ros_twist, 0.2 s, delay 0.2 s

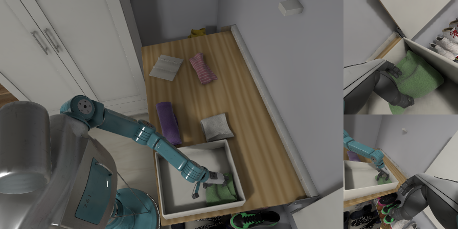R 508 -190 1032, -11 30 -95, 63 75 17, 51, tips 15 14 124, 21 79 125, 4 80 125. L 565 139 817, -5 -1 -100, -96 -26 5, 69, tips 15 -8 125, 21 -92 126, 4 -92 125. Base. Camera 523 -174 1915, -15 52 -84, 99 12 -11

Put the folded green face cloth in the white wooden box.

right_twist: {linear: {x: 0.000, y: 0.000, z: 0.000}, angular: {x: 0.00, y: 0.00, z: 0.00}}
right_gripper: {position: 0.050}
right_thumb: {thumb_x: 0.000, thumb_y: 0.000, thumb_z: 0.000}
right_index: {index_x: 0.000, index_y: 0.000, index_z: 0.000}
right_middle: {middle_x: 0.000, middle_y: 0.000, middle_z: 0.000}
left_twist: {linear: {x: -0.004, y: 0.001, z: 0.049}, angular: {x: 0.00, y: -0.06, z: 0.00}}
left_gripper: {position: 0.074}
left_thumb: {thumb_x: 0.000, thumb_y: 0.023, thumb_z: 0.002}
left_index: {index_x: 0.000, index_y: -0.010, index_z: -0.001}
left_middle: {middle_x: 0.000, middle_y: -0.006, middle_z: 0.000}
cmd_vel: {linear: {x: 0.000, y: 0.000}, angular: {z: 0.00}}
